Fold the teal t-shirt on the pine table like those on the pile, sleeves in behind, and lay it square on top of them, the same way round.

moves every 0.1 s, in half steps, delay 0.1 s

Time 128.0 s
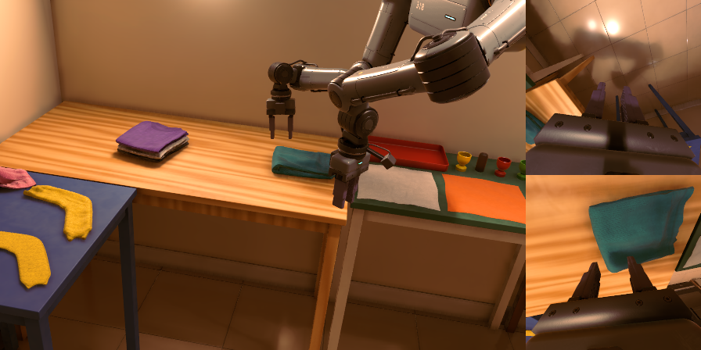C528 R530678654510597479599488490050e586609618 L561655513500600500433500426030e581551452

R528500534500510500500 B500500524
R527500534500510500500 B500500525
R529500533500510500500 B500500525
R529500532500510500500 B500500525
R528500532500510500500e492500500 B500500525
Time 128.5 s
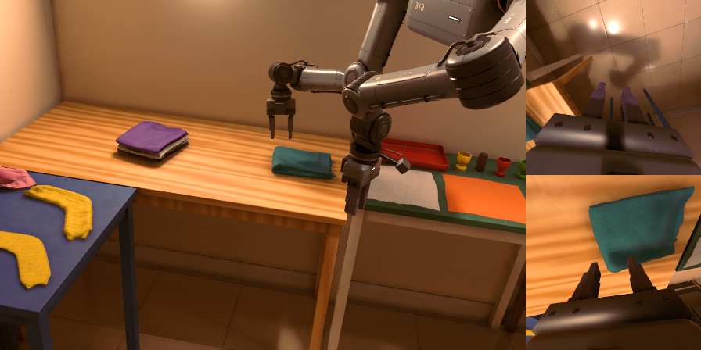C528 R530678654509597479599488490050e582610613 L567655507500600500441500420030e593551448

R527500533500510500500 B500500525
R527500534500508500500 B500500524
R528500535501508498500 B500500524
R528500533501510498500 B500500524
R528500532500510500500 B500500524
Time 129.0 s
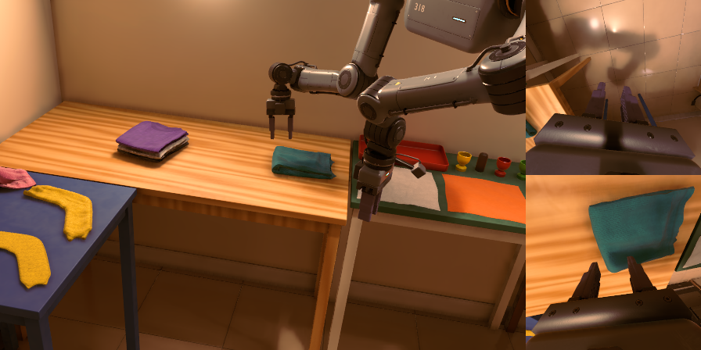C528 R530678654510597479599488491050e577610609 L574655501500600500449500414030e605551445

R527500532500510500500 B500500523
R525500532500510500500 B500500523
R525498531500508500500 B500500523
R527500530502508501500 B500500522
R526500530502508501500 B500500522
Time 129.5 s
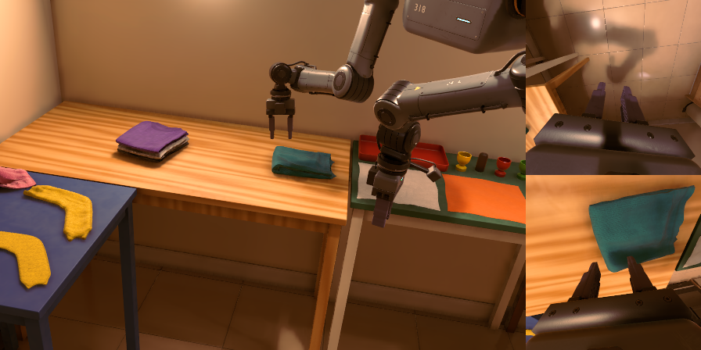C528 R530678654509597479599488491050e573610605 L581655497500600500456500410030e617551443

R526500531500508500500 B500500522
R522500528500510500500 B500500521
R524500529500510500500 B500500521
R525500530500508500500 B500500521
R522500527501508498500 B500500520
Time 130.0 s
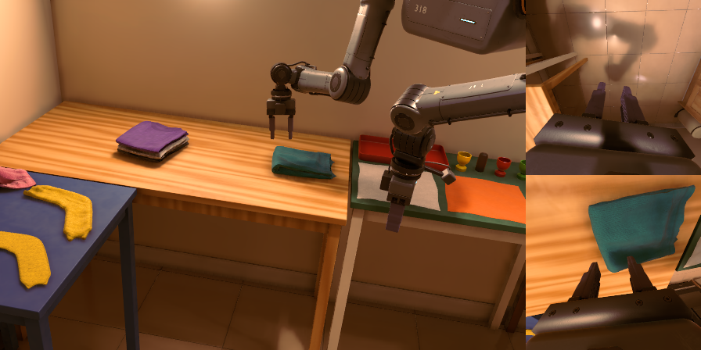C528 R530678654509597479599489490050e571610602 L587655493500600500464500407030e628551442

R521500525501508498500 B500500519
R522500526500506500500 B500500519
R522500526500506500500 B500500519
R521500524500508500500 B500500518
R520500524500508500500 B500500517
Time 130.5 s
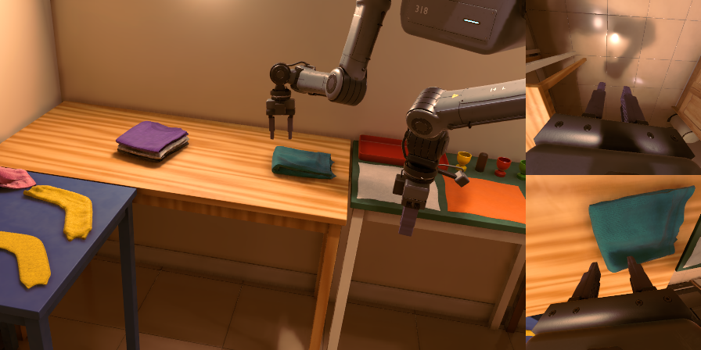C528 R530678654510597479599488491050e568610599 L594655490500600500471500404030e638551443

R518500523500506500500 B500500517
R517500521500506500500 B500500516
R518500520500506500500 B500500515
R517500521500506500500e490500510 B500500515
R515500520500506500500 B500500514
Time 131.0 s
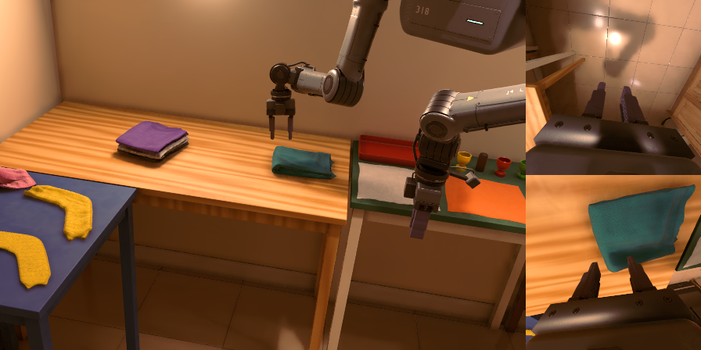C528 R530678654509597479599488490050e565610597 L599655488500600500477500403030e646551443

R514500518500506500500 B500500514
R515500516501504498500 B500500513
R515500517501504498500 B500500512
R512500517500504500500 B500500511
R512500514500504500500 B500500511
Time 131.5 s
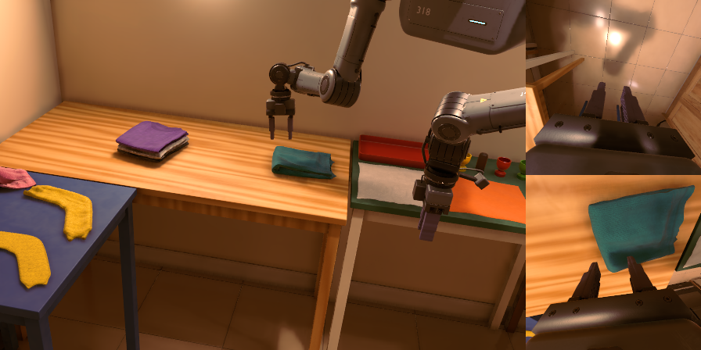C528 R530678654510597479599488491050e563610596 L603655486500600500482500402030e653551444

R512500514500504500500 B500500510
R511500512500504500500 B500500509
R511500512500504500500 B500500509
R508500509 B500500508
R508500509500502500500 B500500507
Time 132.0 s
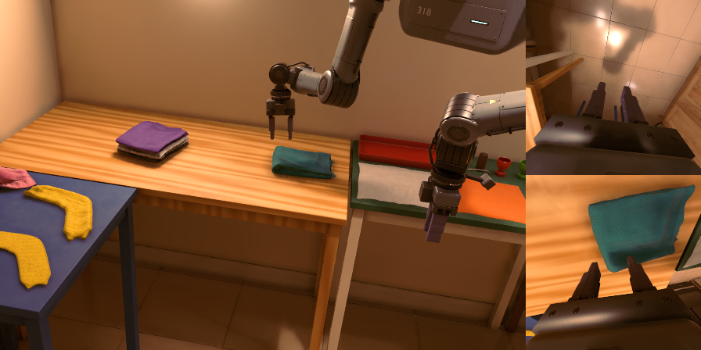C528 R530678654510597479599488491050e562611595 L607655485500600500486500401030e658551445

R508500509500504500500 B500500506
R506500508 B500500505
R503500505 B500500504
R503500505 B500500504
R502500504500502500500 B500500503
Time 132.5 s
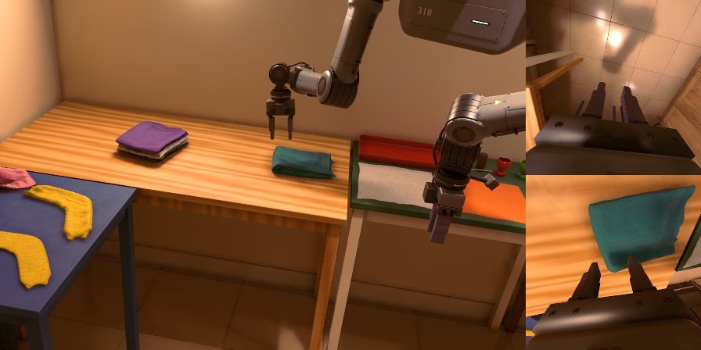C528 R530678654510597479599488491050e561611594 L608655485500600500488500401030e661551446

R501500501 B500500502
R501500501
hold
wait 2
E494500
E475499
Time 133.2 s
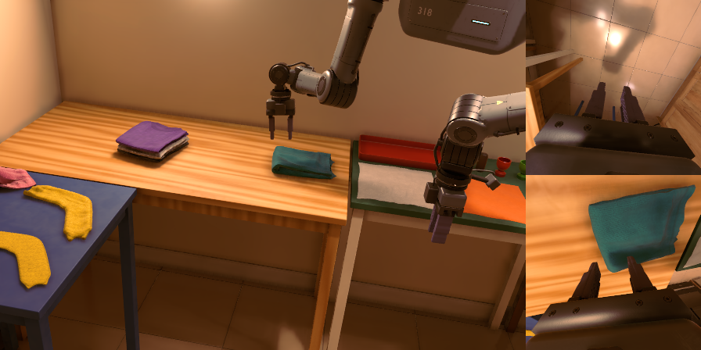C528 R530678654510597479599488491050e561611594 L609655485500600500488500401030e661551446

E445498
E413496
E384495
E364494
E354494
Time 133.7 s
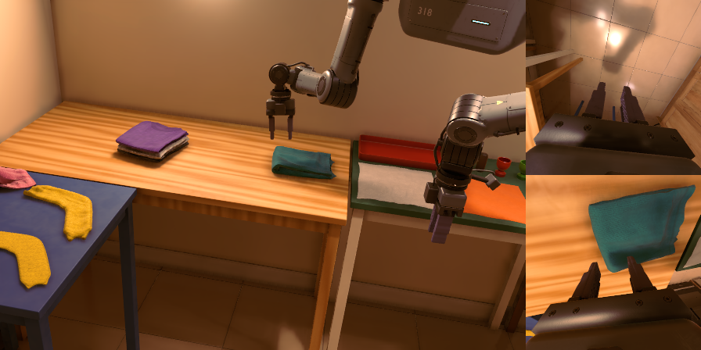C528 R530678654510597479599488491050e561611594 L609655485500600500488500401030e661551446

E357494
E371495
E395496
E428497
hold
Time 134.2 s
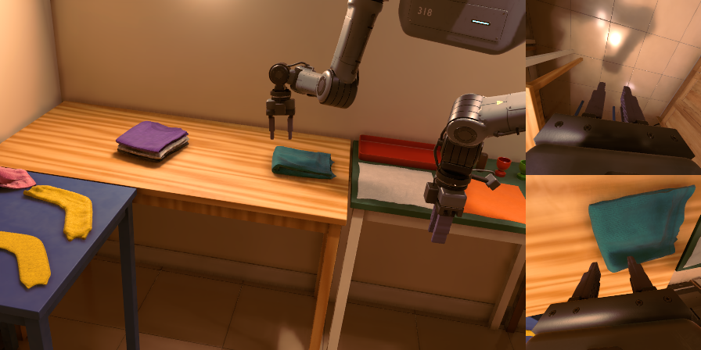C528 R530678654510597479599488491050e561611594 L609655485500600500488500401030e661551446

hold
hold
hold
hold
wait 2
R496512500500500500495
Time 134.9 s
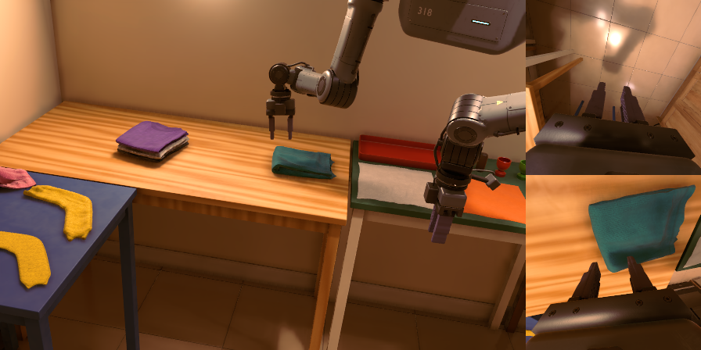C528 R530678654510597479599488491050e561611594 L609655485500600500488500401030e661551446

R489524501499500498500e532508520
R488530504501500497500e536508527
R490532503501498497500e529506530
R491532500
R493532499499500498500
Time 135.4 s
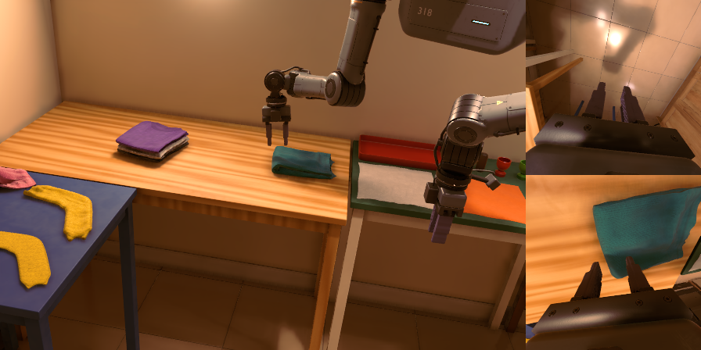C528 R527685654512597479599486492045e567612600 L609655485500600500488500401030e661551446

R496534500501500497500
R496532502501500497500
R500532500
R500530500
R503528501
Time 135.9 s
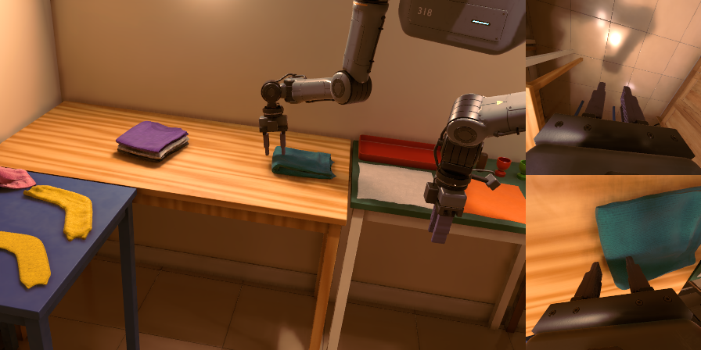C528 R526694654514597479598484492045e573613609 L609655485500600500488500401030e661551446

R503524501
R502520499
R502518499
R502516499
R503510501
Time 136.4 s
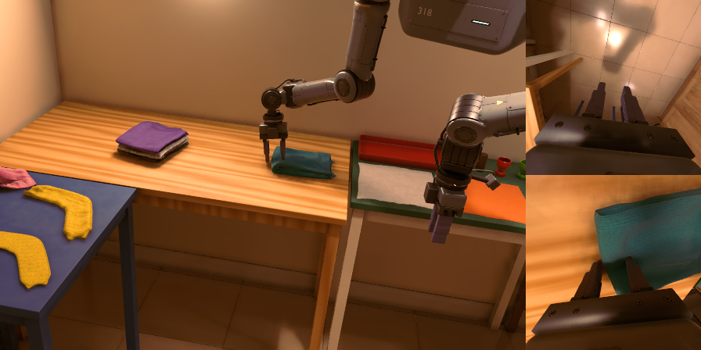C528 R527700654514597479598484492045e576612614 L609655485500600500488500401030e661551446

R500506500
R502504499
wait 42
R504504498499500498496
R506504499500500496492
R508504498499500494500
R510504497499500494487
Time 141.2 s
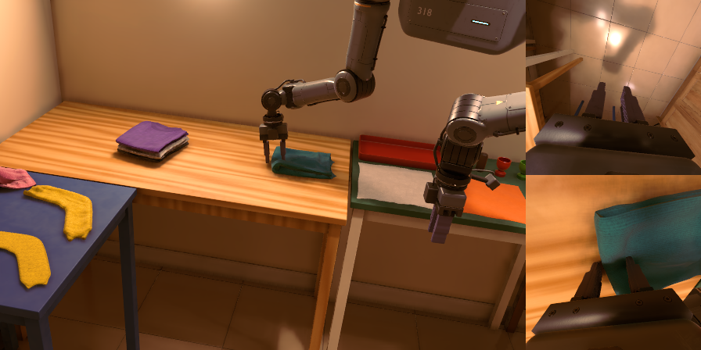C528 R527701654515597479598483492045e577612615 L609655485500600500488500401030e661551446

R513506498498500492500
R513504498500500491489
R511504499499502489500
R511504499499500489493
R513504498498500487500
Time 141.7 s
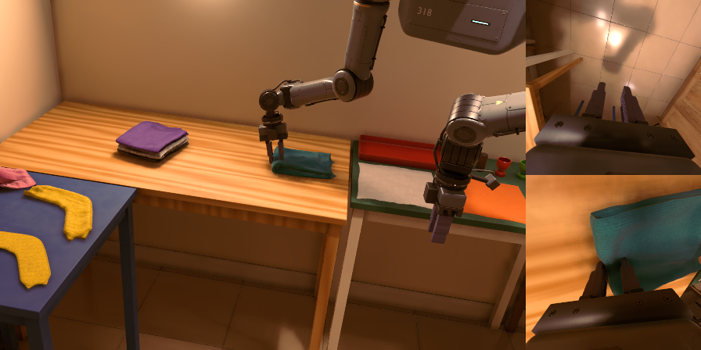C528 R528701654521595478597477492028e575612616 L609655485500600500488500401030e661551446

R513504498499500485495
R513506498499500480500
R511504499498500479495
R514506497497500486500
R514504497499502494495
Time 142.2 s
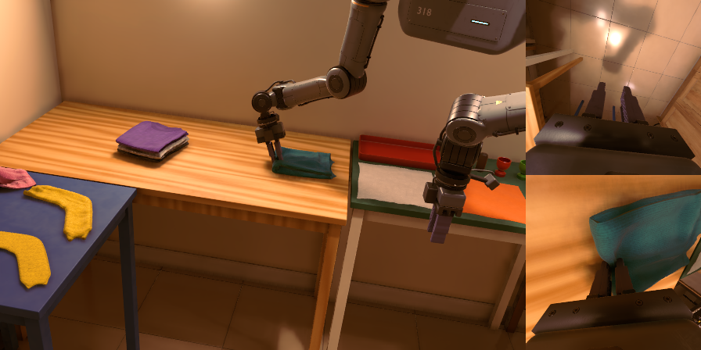C528 R529700654534591478593463493014e571611619 L608655485500600500488500401030e661551446

hold
R510504497500500500497
R504502500
hold
R502502499
